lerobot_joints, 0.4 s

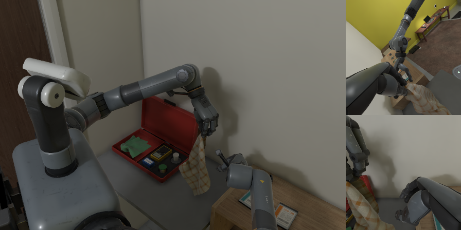R joints 58 35 -64 76 -109 27 -125, 608 122 1015, -10 70 -71, 99 15 0, 30, tips 17 24 124, 26 70 125, 6 70 125, -15 70 121. L joints 42 58 -21 101 98 -86 -41, 569 211 1126, 1 0 -100, -16 99 0, 0, tips 13 -43 124, 24 -55 126, 6 -54 126, -13 -48 121. Torso joints 753. Base. Camera 5 -553 1855, 41 71 -57, 87 -50 0
{"right_j1.pos": 58.0, "right_j2.pos": 34.7, "right_j3.pos": -64.2, "right_j4.pos": 76.2, "right_j5.pos": -109.0, "right_j6.pos": 27.0, "right_j7.pos": -125.0, "right_grip.pos": 31, "right_thumb_x.pos": 17.1, "right_thumb_y.pos": 23.6, "right_thumb_z.pos": 123.6, "right_index_x.pos": 25.6, "right_index_y.pos": 69.7, "right_index_z.pos": 124.5, "right_middle_x.pos": 5.6, "right_middle_y.pos": 70.0, "right_middle_z.pos": 124.6, "right_ring_x.pos": -14.6, "right_ring_y.pos": 70.0, "right_ring_z.pos": 121.2, "left_j1.pos": 41.6, "left_j2.pos": 58.3, "left_j3.pos": -21.2, "left_j4.pos": 101.3, "left_j5.pos": 97.8, "left_j6.pos": -85.6, "left_j7.pos": -40.8, "left_grip.pos": 0, "left_thumb_x.pos": 13.1, "left_thumb_y.pos": -43.3, "left_thumb_z.pos": 124.3, "left_index_x.pos": 24.1, "left_index_y.pos": -54.5, "left_index_z.pos": 126.0, "left_middle_x.pos": 5.6, "left_middle_y.pos": -54.2, "left_middle_z.pos": 125.9, "left_ring_x.pos": -12.6, "left_ring_y.pos": -47.5, "left_ring_z.pos": 121.3, "t1.pos": 753.4, "forward.pos": 0.0, "left.pos": 0.0, "turn_left.pos": 0.0}

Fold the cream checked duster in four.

{"right_j1.pos": 58.0, "right_j2.pos": 34.7, "right_j3.pos": -64.2, "right_j4.pos": 76.3, "right_j5.pos": -109.0, "right_j6.pos": 27.0, "right_j7.pos": -125.0, "right_grip.pos": 31, "right_thumb_x.pos": 17.1, "right_thumb_y.pos": 23.4, "right_thumb_z.pos": 123.6, "right_index_x.pos": 25.2, "right_index_y.pos": 69.5, "right_index_z.pos": 124.5, "right_middle_x.pos": 5.6, "right_middle_y.pos": 70.0, "right_middle_z.pos": 124.6, "right_ring_x.pos": -14.2, "right_ring_y.pos": 70.1, "right_ring_z.pos": 121.2, "left_j1.pos": 47.8, "left_j2.pos": 54.4, "left_j3.pos": -23.2, "left_j4.pos": 92.6, "left_j5.pos": 103.1, "left_j6.pos": -96.1, "left_j7.pos": -56.3, "left_grip.pos": 0, "left_thumb_x.pos": 19.6, "left_thumb_y.pos": -67.6, "left_thumb_z.pos": 115.3, "left_index_x.pos": 23.1, "left_index_y.pos": -38.9, "left_index_z.pos": 119.9, "left_middle_x.pos": 5.6, "left_middle_y.pos": -45.5, "left_middle_z.pos": 121.7, "left_ring_x.pos": -13.0, "left_ring_y.pos": -47.4, "left_ring_z.pos": 121.3, "t1.pos": 753.4, "forward.pos": 0.1, "left.pos": -0.2, "turn_left.pos": 0.0}
